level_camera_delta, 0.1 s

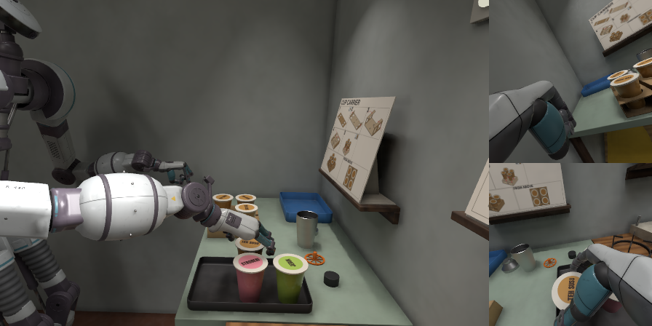R 26 416 775, 23 79 57, 92 1 -39, 108, tips 21 -6 153, 30 122 154, 6 122 155. L -277 413 1348, 52 85 10, -79 53 -31, 0, tips 30 -54 100, 26 -60 154, 8 -55 93. Base. Camera 1335, 0 22 98, 100 -2 0

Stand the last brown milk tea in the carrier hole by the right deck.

R500519500500500500501t500499500m500500500 L500499500500500500500t500500500i500500500m500500500 B500500500
